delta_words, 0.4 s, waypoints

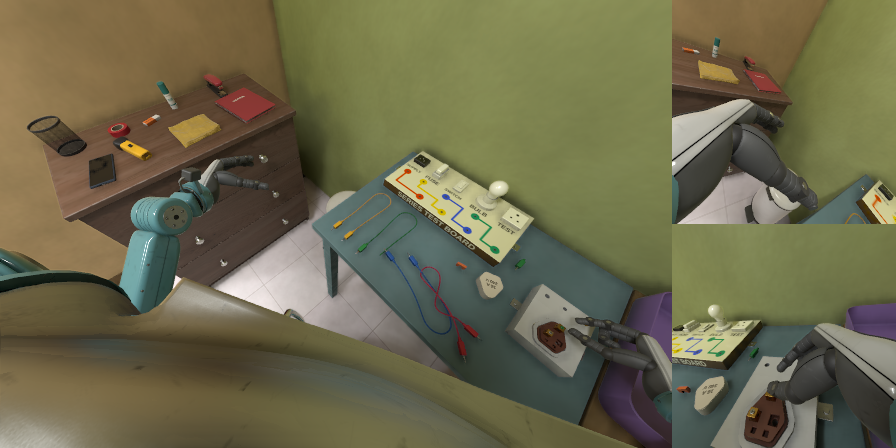R 537 536 73, -49 62 61, 78 0 62, 9, tips 15 30 124, 16 63 125, 7 44 69. L -198 398 405, 81 39 44, 51 -9 -86, 96, tips 15 12 123, 21 -106 124, 4 -106 125. Base. Camera 617, 0 84 54, 100 0 0

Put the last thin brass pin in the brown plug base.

R right 56 down 8 away 12 cw 2 open 2t501500500i499501500m500500503 L right 0 B500500500
